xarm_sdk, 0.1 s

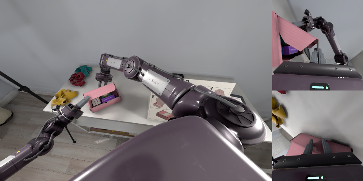R 645 -55 44, -21 52 -83, -4 -85 -52, 30. L 509 43 162, 33 -94 11, -26 2 97, 2. Base. Head -33 53. Camera 119 -39 612, 51 -33 -80, -54 -84 0
right.set_servo_cartesian([645.1, -54.6, 44.2, -147.6, 11.5, 4.6])
right.set_gripper_position(233)
left.set_servo_cartesian([508.9, 43.0, 162.1, 83.7, -13.7, 20.6])
left.set_gripper_position(17)
base.move(0.0, 0.0, 0.0)
head.move(-32.7, 52.6)

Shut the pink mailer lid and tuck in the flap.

right.set_servo_cartesian([644.7, -54.4, 44.3, -147.6, 11.6, 4.6])
left.set_servo_cartesian([513.2, 42.2, 153.8, 75.9, -28.5, 24.0])
left.set_gripper_position(0)
base.move(0.1, 0.0, 0.0)
head.move(-32.6, 52.6)
